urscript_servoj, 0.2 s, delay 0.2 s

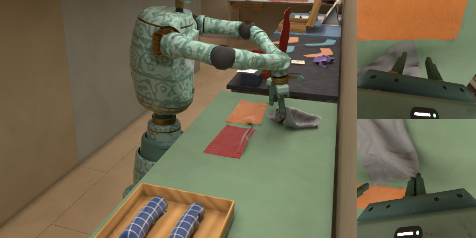R joints 98 36 -101 85 -120 85 12, 585 -203 893, 14 3 -99, 23 -97 0, 2. L joints 99 1 -110 64 123 -86 68, 549 -6 861, 0 0 -100, 32 95 0, 49. Torso joints 289. Base. Camera 533 -1886 1512, -22 90 -38, 97 23 0
servoj([1.7106, 0.6293, -1.7548, 1.4789, -2.0957, 1.4900, 0.2075]) # right
rq_move(249) # right
servoj([1.7199, 0.0225, -1.9118, 1.1117, 2.1476, -1.4973, 1.1815]) # left
rq_move(142) # left
set_torso([0.289])
set_base([0.000, 0.000, 0.0000])

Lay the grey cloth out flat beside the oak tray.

servoj([1.7133, 0.6303, -1.7544, 1.4815, -2.0957, 1.4919, 0.2081]) # right
rq_move(254) # right
servoj([1.6515, -0.0799, -1.9207, 0.9711, 2.1276, -1.4775, 0.9549]) # left
set_torso([0.288])
set_base([0.000, 0.000, -0.0001])
